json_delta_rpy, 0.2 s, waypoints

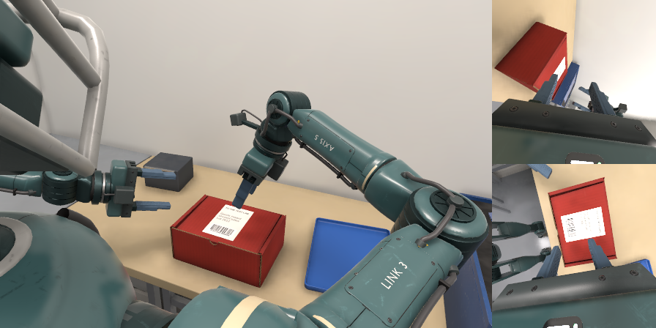R 497 -42 188, 0 38 -93, 100 -1 0, 52. L 475 135 164, 69 -67 -26, 25 -11 96, 60. Base. Camera -77 -280 561, 83 34 -44, 39 -92 2

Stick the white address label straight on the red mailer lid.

{"right": {"position": {"x": 5.8, "y": -18.0, "z": 23.2}, "rotation": {"roll": -0.2, "pitch": -0.6, "yaw": 0.1}, "grip": 0.54}, "left": {"position": {"x": 1.0, "y": -0.5, "z": -0.3}, "rotation": {"roll": 0.1, "pitch": 0.0, "yaw": 0.2}}, "base": {"forward": 0.0, "left": -0.2, "turn_left": 0.0}}
